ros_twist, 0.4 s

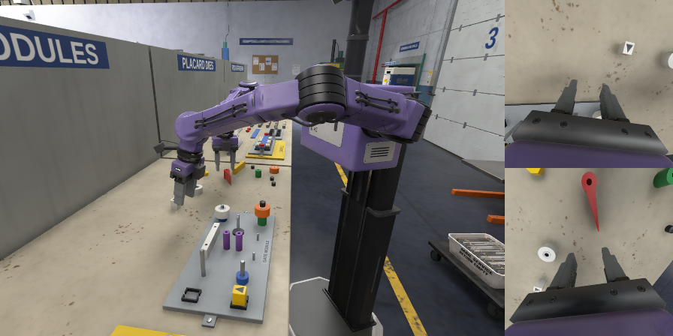R 438 -184 957, 1 0 -100, -100 7 -1, 48. L 606 42 962, 17 -13 -98, -61 -79 0, 44. Base. Camera 624 744 1307, -29 -89 -35, -95 30 2

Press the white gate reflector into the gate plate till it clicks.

right_twist: {linear: {x: -0.052, y: -0.211, z: -0.034}, angular: {x: 0.00, y: 0.01, z: 0.10}}
right_gripper: {position: 0.048}
left_twist: {linear: {x: 0.051, y: -0.218, z: -0.040}, angular: {x: -0.08, y: -0.13, z: 0.00}}
left_gripper: {position: 0.044}
cmd_vel: {linear: {x: 0.000, y: 0.000}, angular: {z: 0.000}}
